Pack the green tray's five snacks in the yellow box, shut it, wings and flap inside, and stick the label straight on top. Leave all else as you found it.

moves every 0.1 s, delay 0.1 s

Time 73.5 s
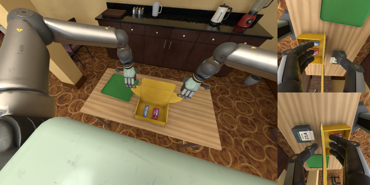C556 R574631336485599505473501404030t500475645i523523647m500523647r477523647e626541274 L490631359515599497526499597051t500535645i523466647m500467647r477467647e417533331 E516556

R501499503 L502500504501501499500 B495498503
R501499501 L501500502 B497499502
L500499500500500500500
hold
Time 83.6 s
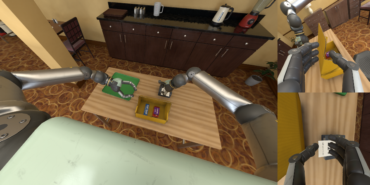C556 R550662365478591534521470593026t500477645i523521647m500521647r477521647e611587278 L491626334591533473459549423027t500523645i523479647m500479646r477479647e376565301 E516556

R476509511494507507500
R490504504497504504500
hold
hold
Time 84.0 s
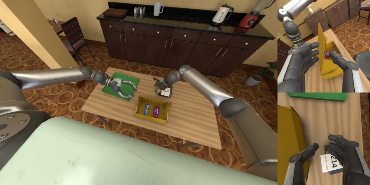C556 R541666369473592529531480593026t500477645i523521647m500521647r477521647e600589286 L491626334591533473459549423027t500523645i523479647m500479646r477479647e376565301 E516556

hold
hold
hold
R501499499
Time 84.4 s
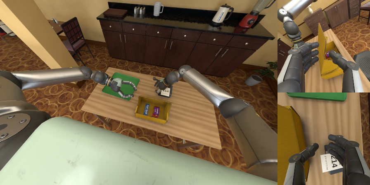C556 R541666369473592530531479593026t500477645i523521647m500521647r477521647e600589286 L491626334591533473459549423027t500523645i523479647m500479646r477479647e376565301 E516556

hold
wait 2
R501500498r500501500 L503500498r500501500
R501506496t500496500i500504500m500504500r500504500 L512504494499500500500t500496500i500504500m500503500r500504500
R502514493t500493500i500508500m500507500r500508500 L522507491497500500500t500495500i500505500m500504500r500505500e511507512
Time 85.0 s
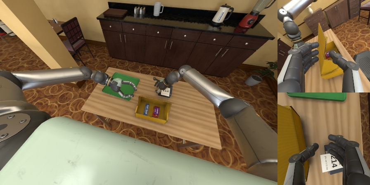C556 R541666369473592530531479593026t500477645i523521647m500521647r477521647e600589286 L491626334591533473459549423027t500523645i523479647m500479646r477479647e376565301 E516556

R502518491t500490500i500511500m500510500r500510500 L526508490t500495500i500505500m500504500r500505500
R502517491t500488500i500512500m500511500r500511500 L524507491t500495500i500505500m500505500r500506500
R501513491t500488500i500512500m500512500r500512500 L514505493t500495500i500505500m500505500r500506500
R500508492501501500500t500487500i500512500m500512500r500512500 Lt500495500i500505500r500506500
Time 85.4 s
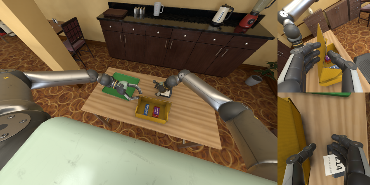C556 R541673366473592529531479593044t500469645i523531647m500530647r477530647e600593283 L500630330590532472459547422018t500518645i523484647m500483646r477485647e380569305 E516556

R499505492t500490500m500509500r500509500 L500500499t500495500i500505500m500505500r500506500
R499502494500500500500m500506500r500506500 Lt500495500i500505500m500505500r500506500
R500501496 Lt500495500i500505500m500505500r500506500
Rt500497500 L501500499t500499500i500506500m500505500
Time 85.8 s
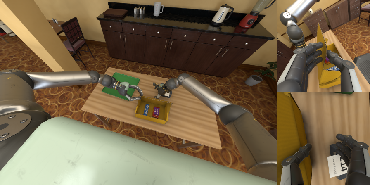C556 R541675364474592530532479592067t500457645i523542647m500542647r477542647e601595281 L502631330591532472459547422007t500513645i523490647m500488647r477492647e381570306 E516556

L501500499m500505500r500501499
L501501498501500500500m500505500
L499504491508499499500t500488495i500504497m500503498r500507497
L497507484516499497500t500478489i500509495m500507495r500512495
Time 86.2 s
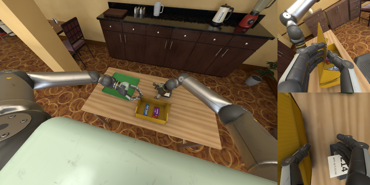C556 R541676364473592529532480593070t500455645i523542647m500543647r477543647e601595281 L502631330591532472459547422002t500513646i523494647m500494647r477493647e381570306 E516556

R500499498 L495512479524500494500t500472484i500513493m500511493r500516493
L495517477530500492500t500474485r500514493
Rt500501500 L495521478534500491500i500515493r500513494
L496524480537500490500i500516492m500511495
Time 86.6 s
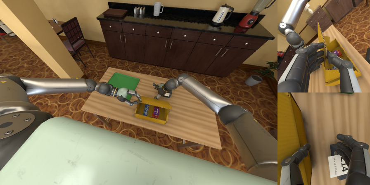C556 R541676364473592530532479592070t500455645i523542647m500543647r477543647e601595281 L500636323593532484465574442000t500510644i523493647m500494645r477496646e376570300 E516556

L497524485539499490500i500517492e500514493
L498521490538499491500e505516498
Rt500499500 L500519495537499491500i500519491r500509495
L501516499535499492500
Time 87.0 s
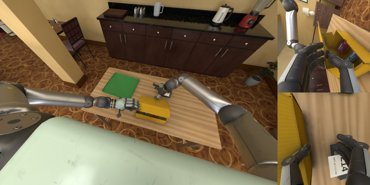C556 R541676364473592530532479592069t500456645i523542647m500543647r477543647e601595281 L498646316597523499477597491000t500510644i523491647m500494645r477498646e376576296 E516556

Rt500498500 L502516502535499492500
L503515504535499491500
Rt500497500 L503513506534499491500
L504511508532499492500
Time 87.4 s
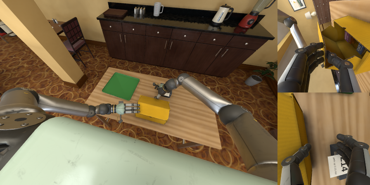C556 R541676364473592530532479592068t500457645i523542647m500543647r477543647e601595281 L498653316599508507490591540000t500510644i523492646m500494645r477497646e380586296 E516556

L504510508529499493500
Rt500496500 L503508507524499495500e517519505
L503504505518499496500e513513504
L502502503511499498500e509508502
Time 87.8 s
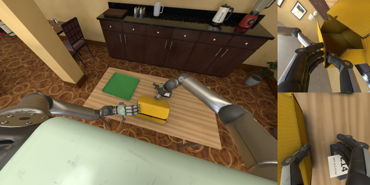C556 R541676364473592530532479593068t500457645i523542647m500543647r477543647e601595281 L499657319600494507499568573000t500510644i523492646m500494645r477496646e387595297 E516556

Rt500495500 L502500502505499499500
hold
Rt500494499
hold
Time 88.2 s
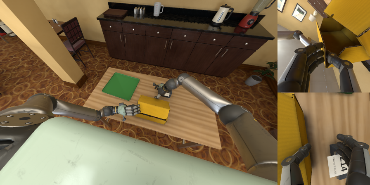C556 R541676364473592530532479592068t500457645i523542647m500543647r477543647e601595281 L499658320599492507499561579000t500510644i523491646m500494645r477497646e389597297 E516556

L502498501500500500500t500481490i500515494m500508497r500507498
Rt500493500 L502495498493500502500t500493497i500505498m500503499r500502499
Rt500493500 L501492496484499504500t500501500i500499500m500499500r500500499
L500489494477500505500r500500499
Rt500494500 L500487494474500506500t500501499i500499500r500500499
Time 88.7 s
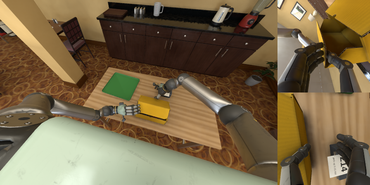C556 R541676364473592530532479593069t500456645i523542647m500543647r477543647e601595281 L499657319600496508497571571000t500511645i523491646m500493646r477496646e386594297 E516556

Rt500494500 L501486496473500507500i500499500m500499500r500500499
L501485498473501507500t500503500i500497500m500497500r500498500
L501483500473501507500t500507500i500493500m500492500r500491500
L499482501473501507500t500510500i500489499m500487500r500485500
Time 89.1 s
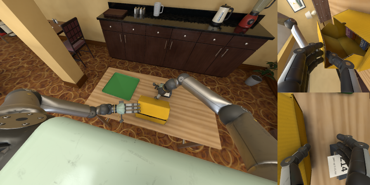C556 R541676364473592530532479593070t500455645i523542647m500543647r477543647e601595281 L499652318599508508489592538003t500512644i523489647m500491646r477494646e380585296 E516556

L489480502476501507500t500512500i500486499m500487500r500483500
Rt500497500 L479479503479500506500t500508500i500492500m500491501r500489501
L476481503483500504500
Rt500498500 L478485503488501503500i500501501
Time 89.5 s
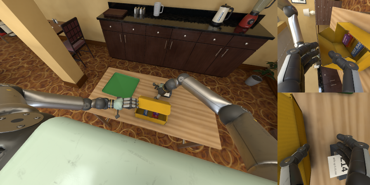C556 R541676364473592530532480593072t500453645i523542647m500543647r477543647e601595281 L494644319598520503480598503027t500523645i523476646m500478646r477479646e373574293 E516556

Rt500499500 L487491501494501502500
hold
Rt500500501 Li500501500
Rt500501500
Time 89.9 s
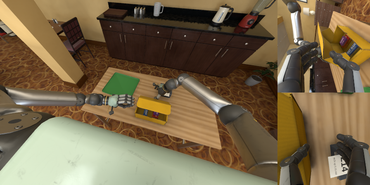C556 R541676364473592530532479593072t500453645i523542647m500543647r477543647e601595281 L488640320597523500477597492030t500525645i523476647m500477647r477477646e370568290 E516556

L500500498500500500500
Rt500501500
Rt500501500
Rt500501500 L501500498
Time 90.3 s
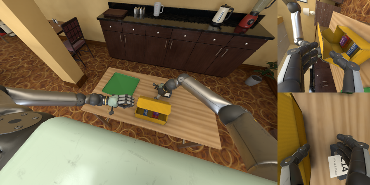C556 R541676364473592530532479593071t500454645i523542647m500543647r477543647e601595281 L488640320597523500477597491030t500525645i523477647m500477647r477477646e370568290 E516556

Rt500501500
hold
Rt500501500
hold
R500499498 L501494499503503502500t500504500i500497500m500496500r500496500
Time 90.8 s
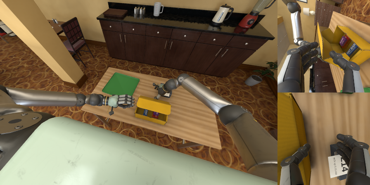C556 R541676364473592530532479592070t500455645i523542647m500543647r477543647e601595281 L488640320597523500477597491030t500525645i523477647m500477647r477477646e370568290 E516556

R498499498500501500500 L503485500508508506500t500507500i500493500m500493500r500492500
R496499497500502500500 L506477501514512510500t500510500i500491500m500491500r500490500
R496499497500502500500 L509474501519516513500m500493500
R497499497500502500500 L509476500522519515500t500505500r500496500
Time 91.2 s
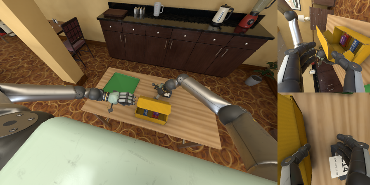C556 R540676363474592530534479592069t500456645i523542647m500543647r477543647e601595281 L489634320594534491467594509044t500531645i523470647m500470647r477469647e369564290 E516556

L507483499523521517500
R500500498 L506490498523521517500e514491526
R500500498 L507492498524521517500
L506493498523520517500
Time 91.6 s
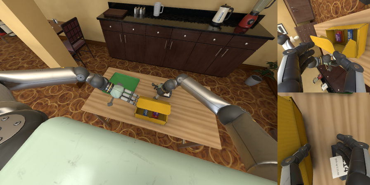C556 R539676363474592530535479592069t500456645i523542647m500543647r477543647e600596281 L491628320578560481456574551050t500534645i523467647m500467647r477467647e372559296 E516556

L506494497523520517500
R500500498501500500500t500498500 L507495496523521517500
L507496497523521517500
L510496496523520516500
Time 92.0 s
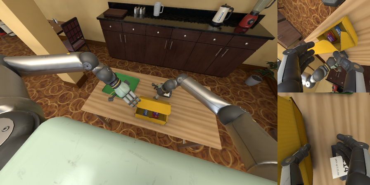C556 R539676363474592531535479591069t500456645i523542647m500543647r477543647e601596281 L493626320554583485463539584050t500535645i523467647m500467647r477467647e381556309 E516556

L515496496522519516500
L525496496522519516500
Rt500497500 L538498497521519516500e589477545
L545501497520517515500e601472535
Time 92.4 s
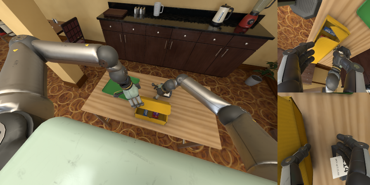C556 R539676363474592531535479591069t500456645i523542647m500543647r477543647e601596281 L501625319531595503486502599050t500535645i523467647m500467647r477467647e403549327 E516556

L546503497520517514500e605466520
L543504497520518514500e602469506
L534507496518516513500e588473494
L525511495515513510500e572475486
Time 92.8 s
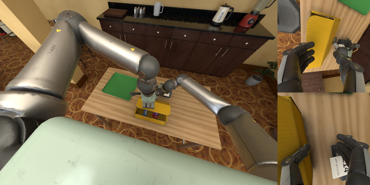C556 R538676363474592531535479591069t500456645i523542647m500543647r477543647e600596280 L519627320514596525515473595050t500535645i523467647m500467647r477467647e446536336 E516556

L514516496509507505500e547483487
L504520496e524493492
L499520496500500500500e514498495
L497518495e509503498
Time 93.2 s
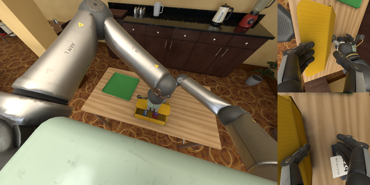C556 R538676363474592531535479591070t500455645i523542647m500543647r477543647e600596281 L525634319510593535525464590050t500535645i523468647m500467647r477467647e468528332 E516556

L497519492i500499500
L497521491
L497523493
L498522496
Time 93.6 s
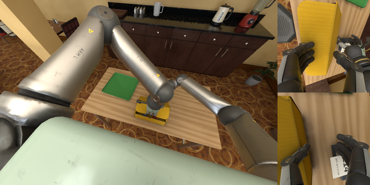C556 R538676363474592531535479591070t500455645i523542647m500543647r477543647e600596281 L524643316510594534526465590050t500535645i523467647m500467647r477467647e473532331 E516556

L499519499
Rt500499499 L500515503
L501512506
L502511508e494514504
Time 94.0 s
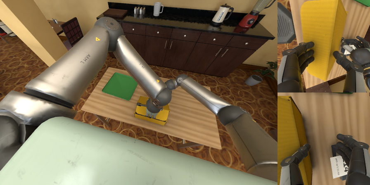C556 R538676363474592531535479591070t500455645i523542647m500543647r477543647e600596281 L524651316509594534526465590051t500535645i523467647m500466647r477467647e475539332 E516556

L502509510e493514504
L502508510
L502506509
Rt500500501 L502504507r500501500
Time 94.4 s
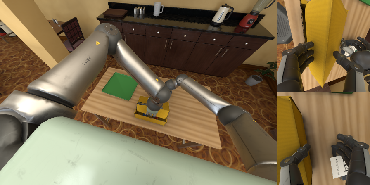C556 R539676363474592531535479591070t500455644i523542647m500543647r477543647e600596281 L525654320509594534526465590051t500535645i523466647m500466647r477466647e473543333 E516556

Li500501500
L500500502
hold
Li500502499m500502499r500502500
Rt500501500i500498500m500498500r500498500 L499501500
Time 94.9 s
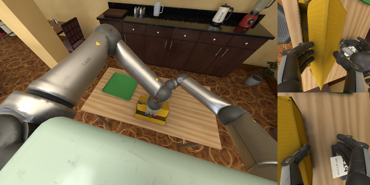C556 R539676363474592531535479591069t500456645i523542647m500543647r477543647e600596281 L525655322509594534526465590051t500535645i523466647m500466647r477466647e472544333 E516556

Rt500505500i500495500m500495500r500495500 L499506498i500502500m500502500
Rt500508500i500492500m500492500r500492500 L499510496
Rt500511500i500489500m500489500r500489500 L498512495
Rt500512500i500488500m500488500r500488500 L498513494
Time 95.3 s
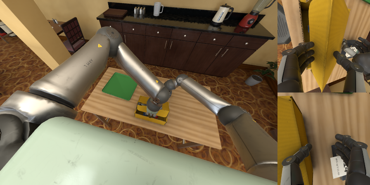C556 R538676363474592531535479591059t500460645i523537647m500537647r477538647e600596281 L525658321510594534526465590051t500535645i523467646m500467646r477467647e473546333 E516556

Rt500512500i500488500m500488500r500488500 L497513493
R501497500t500505500i500499500m500497500r500497500 L497512493i500502500
R507488501t500508498i500496499m500495499r500496499 L497513493t500497500
R515478502t500502500i500498500m500498500r500498500 L497512493499500500500t500493499i500503499m500503499r500503499
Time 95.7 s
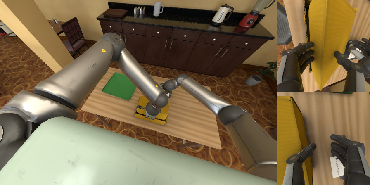C556 R539675363474592531535479591038t500471645i523527647m500527647r477527647e600596281 L524663318510593535526464590053t500537645i523466647m500466647r477466647e475550333 E516556

R526472496503499499500t500505500i500495500m500495500r500495500e524486491 L497509491493500502500
R535470488507498498500t500507498i500496499m500496499r500496499e536487479 L497506490487500504500
R539469482510498496500t500518494i500491497m500490497r500490497e542489468 L497504489485500504500i500502500m500502500r500502500
R534467478512498495500t500501500i500499500m500499500r500499500e540489464 L497504489485500504500t500501501i500499501m500498501r500498501
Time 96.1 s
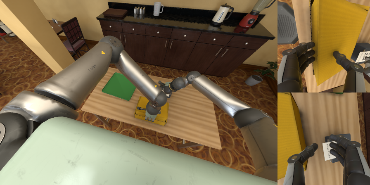C556 R552663360476590537533471590028t500477644i523523646m500522646r477523646e611591275 L523667314506597523527476593047t500534644i523468646m500469646r477469646e473553333 E516556

R515460480512498496500t500504500i500497500m500497500r500498500 L497505490485500504500
R498459484512497496500t500493503i500503502m500504502r500503502 L497507492487500503500
R493487489514497495500r500502501 L497509494491500502500i500499500
R498523491515497495500 L497509497495500501500
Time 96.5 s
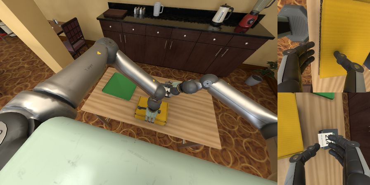C556 R557647354480582553527452584022t500480644i523521646m500520646r477521646e624586263 L522670310501600504527496596052t500536645i523467647m500467647r477467647e468555335 E516556

R506543491512498496500m500501500e506520468 L498509498497500501500t500498500
R512546493508499497500e502517475 L499509498
R510537496506499498500e499513484 L500507498t500497500
R506528497504499499500e498510490 L499506499
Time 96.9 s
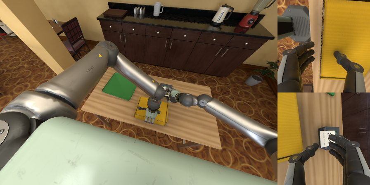C556 R561664351483575564522440577027t500477645i523522647m500522647r477522647e627593251 L522674310500600500527500596052t500536645i523467647m500467647r477467647e467558335 E516556

R503514499502500499500e498505496
Lt500498500
hold
hold
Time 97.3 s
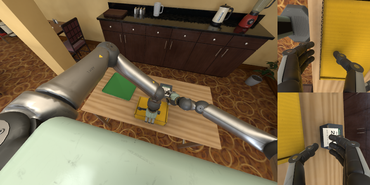C556 R562670350483573566521437575027t500477645i523522647m500522647r477522647e627596248 L522674310500600501527499596050t500535645i523467647m500467647r477467647e468559335 E516556

hold
R498499499
R496499499
hold
R498499500
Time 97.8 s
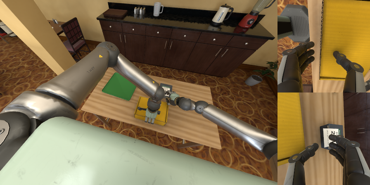C556 R561670350483573566521437575027t500477645i523522647m500522647r477522647e627596248 L522674310500600501527499596050t500535645i523467647m500467647r477467647e468559335 E516556

hold
hold
R498500506 L497489500501500500500t500498501
R497500513 L493477505504500499500
R497501517501501500500 L485475522507500498500t500500501e482474507
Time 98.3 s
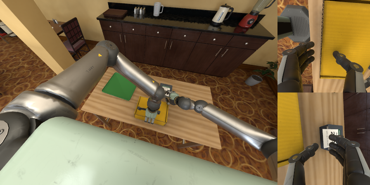C556 R561670352483573566521437575027t500477645i523522647m500522647r477522647e626596249 L521671310501600503527497596049t500534645i523467647m500467647r477467647e467558335 E516556

R497504517 L475481537509500497500t500501500
R497507515500500500500 L470486547510500497500
R498510512 L468490549510500497500
R499513507 L470492547510500497500
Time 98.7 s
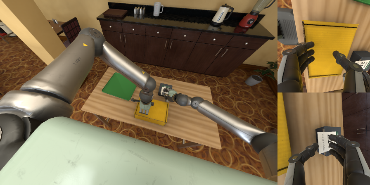C556 R560672359483573566522437575027t500477645i523522647m500522647r477522647e622598254 L511663327505599516527483595050t500534645i523467647m500467647r477467647e456548337 E516556

R499514504501500500500 L472492545509500497500
R500511502502500499500 L478494534507499498500e464503499
R500509502 L484495524506499499500e474507499
R500507502502500500500 L491498511
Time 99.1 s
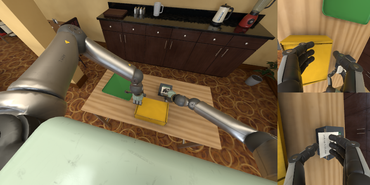C556 R561678361484572567521436574027t500477645i523522647m500522647r477522647e620601255 L501661345508596528525471592050t500534645i523467647m500467647r477467647e439546337 E516556

R501506501502500500500 L498499503
R501504500
hold
hold
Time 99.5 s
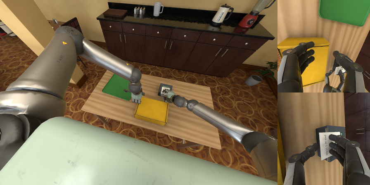C556 R561681362484571568521435573027t500477645i523522647m500522647r477522647e618603255 L500661347508595530525469592050t500534645i523467647m500467647r477467647e436547337 E516556

hold
hold
L499499499
L499499500
R501499499
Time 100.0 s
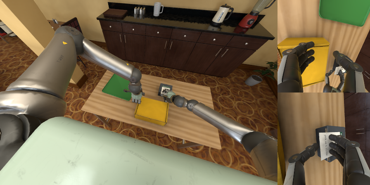C556 R561681362484571568521435573027t500477645i523522647m500522647r477522647e618603255 L500661347508595530525469592050t500534645i523467647m500467647r477467647e436547337 E516556

L499499500
hold
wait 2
R499499500t500503500i500496500m500496500r500496500
R499499501t500504500i500494500m500495500r500495500
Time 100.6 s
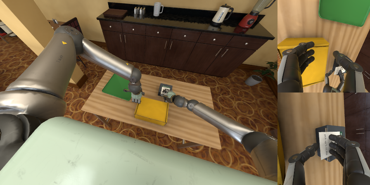C556 R561681362484571568521435573027t500477645i523522647m500522647r477522647e618602255 L499661347508595530525469592050t500534645i523467647m500467647r477467647e436547337 E516556

Rt500505500m500495500r500495500
Rt500505500i500494500m500495500r500495500
Rt500504500i500494500m500495500r500500499
Rt500504500i500494500m500495500
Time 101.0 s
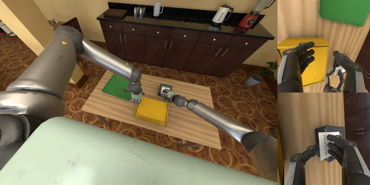C556 R561681363484571568521435573018t500481645i523516647m500517647r477518647e618602256 L499661347508595530525469592050t500534645i523467647m500467647r477467647e436547337 E516556

Rt500504500i500494500m500495500
Rt500504500i500494499m500495499r500501500
Rt500504501i500494500m500494500
Rt500505500i500495500m500499500r500501501
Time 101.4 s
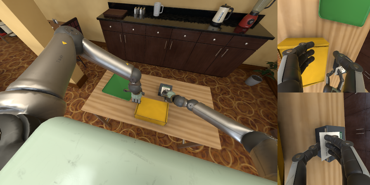C556 R561681363484571568521435573009t500485645i523509647m500512647r477518646e618603256 L499661347508595530525469592050t500534645i523467647m500467647r477467647e436547337 E516556

Rt500502499i500499499m500498499
Rt500506497i500498498m500496498r500497499
Rt500509495i500497497m500493497r500494498
Rt500510495i500496498r500494498
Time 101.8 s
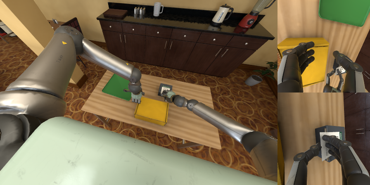C556 R561681363484571568521435573006t500488645i523505646m500512647r477519647e618603256 L499661347508595530525469592050t500534645i523467647m500467647r477467647e436547337 E516556

hold
R500499498t500509496i500495499m500492497r500496499
R499492496
R498483494i500494498e508493500
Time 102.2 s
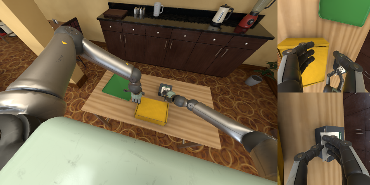C556 R561680363484571569521434573001t500492643i523505645m500511647r477515645e618602256 L499661347508595530525469592050t500534645i523467647m500467647r477467647e436547337 E516556

R498477492500500499500t500507497m500492497r500497499e510491500
R498473493t500504499i500498499m500493498r500499500e509491499
R499467496t500498501i500502501m500496499r500502501e508489500
R499464497t500497502e508487502
